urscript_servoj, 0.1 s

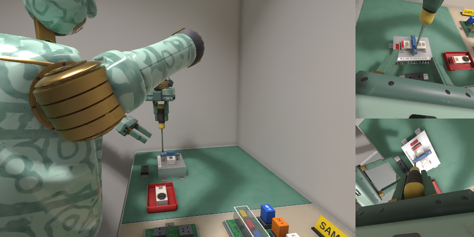R joints 121 -8 -104 69 -95 95 9, 486 109 226, 5 4 -100, 59 -80 -1, 29. L joints 52 73 -61 138 58 -40 -145, 441 164 142, 55 -62 -56, -75 -67 0, 70. Torso joints 280. Base. Camera -21 -577 388, 64 74 -19, 75 -66 -3
servoj([2.1083, -0.1473, -1.8107, 1.2091, -1.6598, 1.6584, 0.1522]) # right
rq_move(187) # right
servoj([0.9052, 1.2820, -1.0679, 2.4144, 1.0195, -0.6916, -2.5267]) # left
rq_move(93) # left
set_torso([0.280])
set_base([0.000, 0.000, 0.0000])

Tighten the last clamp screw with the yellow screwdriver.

servoj([2.1021, -0.1431, -1.8104, 1.1965, -1.6315, 1.6541, -0.3684]) # right
rq_move(254) # right
set_base([0.000, 0.000, -0.0002])
